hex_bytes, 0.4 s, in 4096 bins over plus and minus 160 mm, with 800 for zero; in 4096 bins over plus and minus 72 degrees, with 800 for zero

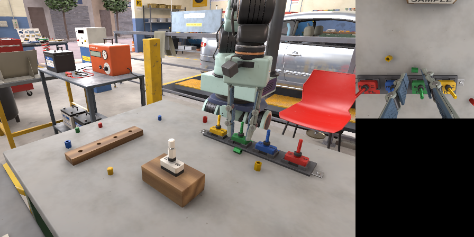R 158 251 510, 0 100 0, -89 -1 46, 34. Base. Camera 1201, 0 39 92, 100 1 0

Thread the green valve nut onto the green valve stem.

7FC7F69AC80D7FC994C0E800800800
